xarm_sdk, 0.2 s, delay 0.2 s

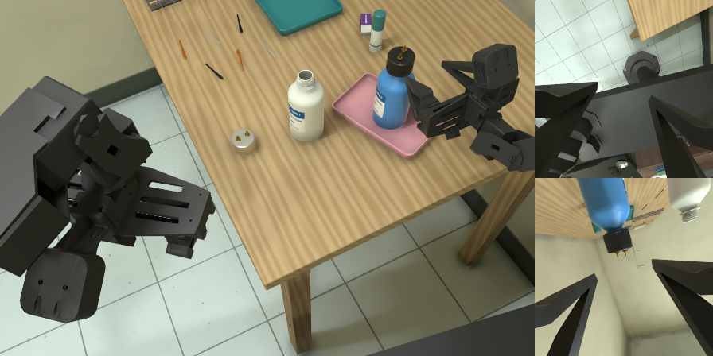R 524 -241 192, 97 17 -16, -17 99 2, 66. L 294 189 322, -3 -2 -100, -50 -87 3, 62. Camera 58 99 772, 53 -7 -85, -27 -96 -8
right.set_servo_cartesian([523.5, -240.9, 192.1, 174.6, 80.6, -175.8])
right.set_gripper_position(850)
left.set_servo_cartesian([294.0, 188.7, 322.1, 178.1, 1.1, -29.7])
left.set_gripper_position(794)

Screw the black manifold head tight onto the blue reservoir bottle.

right.set_servo_cartesian([522.7, -240.8, 195.7, 173.9, 80.3, -176.5])
left.set_servo_cartesian([294.0, 188.6, 322.1, 178.1, 1.1, -29.7])
